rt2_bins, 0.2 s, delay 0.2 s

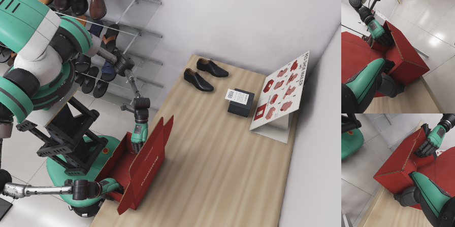R 480 -266 807, 30 -15 -94, 7 99 -13, 4, tips 14 40 123, 21 59 123, 4 59 125, -12 59 121, -27 59 109. L 491 -3 825, 29 0 -96, -2 100 -1, 34, tips 16 -26 123, 21 -76 125, 4 -75 125, -13 -78 122, -27 -73 110. Base. Camera 863 -556 1952, -23 56 -80, 92 40 1

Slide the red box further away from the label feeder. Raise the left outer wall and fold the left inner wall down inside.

0 127 128 124 127 130 127 255 129 133 124 128 125 126 128 126 126 128 128 128 128 128 128 128 128 128 128 128 128 222 129 125 127 127 129 128 128 130 128 128 128 128 128 129 128 128 128 128
